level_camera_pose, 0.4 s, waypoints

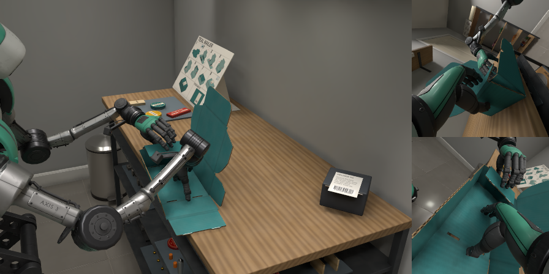R -62 657 1064, 6 100 4, -36 -2 93, 96, tips 17 -9 123, 21 106 124, 6 106 125, -13 107 121, -28 105 102. L -128 600 1215, 67 70 -25, -31 57 76, 55, tips 14 -11 125, 21 -81 125, 4 -81 125, -13 -81 121, -28 -83 109. Base. Camera 1452, 0 42 91, 100 -1 0
R484664516506600504464498593096t500500500i500500500m500500500r500500500l500500500 L468650554567570475469557576055t500500500i500500500m500500500r500500500l500500500 B500500500

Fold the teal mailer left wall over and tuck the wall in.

R485667516506600502465500594096t498501500m496502501l500499500 L467652554583553481473568569036t501492500i500503500m500502500r500506500l500506500
